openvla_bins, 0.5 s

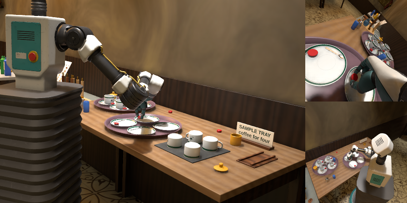R -70 78 1827, -5 97 22, -63 -20 75, 10, tips 15 29 124, 15 64 126, 7 45 67, -10 41 59, -21 41 54. Base. Camera 1320, 5 -97 -22

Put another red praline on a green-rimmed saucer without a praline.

127 137 130 128 128 128 0 128 128 128 128 128 128 128 128 128 128 128 128 128 128 128 128 128 128
